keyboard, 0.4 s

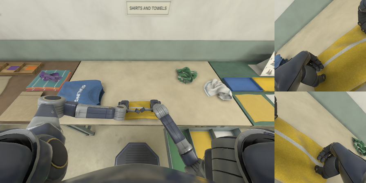R 119 688 318, 0 100 1, 1 -1 100, 16, tips 15 32 124, 21 63 125, 4 63 126, -13 63 122, -27 65 110. L -82 689 312, 1 100 1, 0 1 -100, 16, tips 15 -31 124, 21 -62 125, 3 -62 126, -12 -63 122, -28 -65 109. Base. Head 0 54. Camera 1514, 0 81 58, 100 0 0

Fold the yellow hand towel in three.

R> a10 f1 s36 index 0 -1 0 middle 1 -1 0 L> a10 s33 z2 middle 1 0 0
